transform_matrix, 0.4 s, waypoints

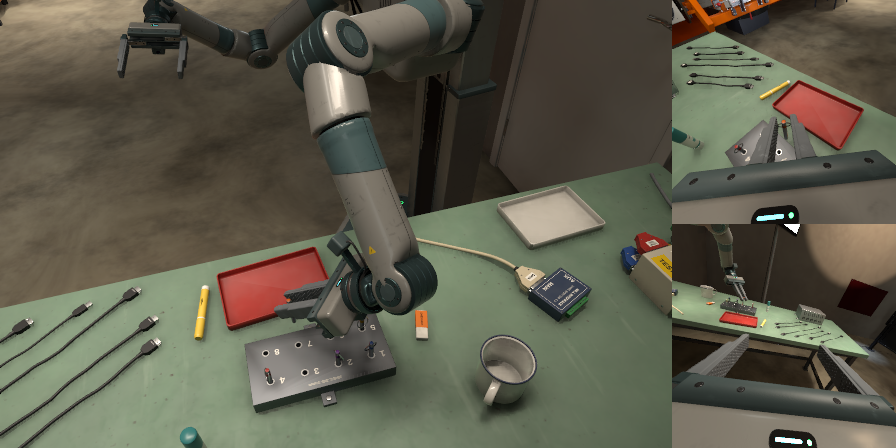R 696 -105 248, 25 94 -22, 96 -23 13, 128. L 571 597 113, 54 -57 -62, -72 -69 0, 23. Camera 637 1090 786, -22 -67 -71, -93 36 -5
right matrix: -0.075 0.965 0.253 0.696 0.251 -0.227 0.941 -0.105 0.965 0.134 -0.225 0.248; gripper: 0.128
left matrix: 0.430 -0.721 0.544 0.571 -0.447 -0.693 -0.566 0.597 0.785 0.000 -0.620 0.113; gripper: 0.023

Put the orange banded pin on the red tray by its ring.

right matrix: -0.076 0.964 0.253 0.696 0.249 -0.228 0.941 -0.107 0.965 0.134 -0.223 0.248
left matrix: 0.496 -0.727 0.475 0.567 -0.527 -0.686 -0.501 0.480 0.690 -0.002 -0.723 0.090; gripper: 0.014
